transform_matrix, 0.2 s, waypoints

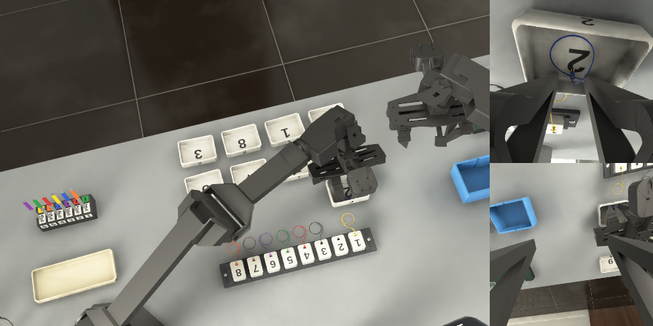R 324 -140 252, 2 0 -100, -1 100 0, 66. L 332 -24 22, -35 -7 -93, 20 -98 0, 23. Camera -187 139 1228, 46 3 -89, -8 -99 -8
right matrix: -1.000 -0.009 0.020 0.324 -0.009 1.000 -0.001 -0.140 -0.020 -0.001 -1.000 0.252; gripper: 0.066
left matrix: 0.914 0.201 -0.353 0.332 0.187 -0.980 -0.073 -0.024 -0.361 0.001 -0.933 0.022; gripper: 0.023

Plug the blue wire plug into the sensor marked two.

right matrix: -1.000 -0.009 0.019 0.323 -0.009 1.000 -0.001 -0.140 -0.019 -0.001 -1.000 0.251
left matrix: 0.923 0.178 -0.342 0.331 0.167 -0.984 -0.064 -0.024 -0.348 0.002 -0.938 0.018
